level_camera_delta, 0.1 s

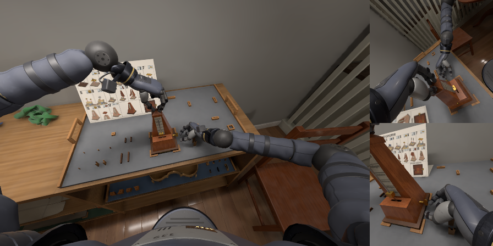R -16 533 362, -72 69 -5, -12 -5 99, 8, tips 15 30 125, 16 63 125, 6 43 74, -10 40 66, -22 39 59. L -109 339 358, 1 100 1, -97 1 -22, 8, tips 15 -35 124, 24 -57 124, 6 -58 123, -10 -41 61, -22 -40 55. Base. Head 0 50. Camera 1410, 0 77 64, 100 0 0

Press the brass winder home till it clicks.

R499502502500500500501t501499500i500500500m500500499r500500500l500500500 L498511500499500501492t501495499i500501500m500500501r500500500l501500499 B500500500 E501500
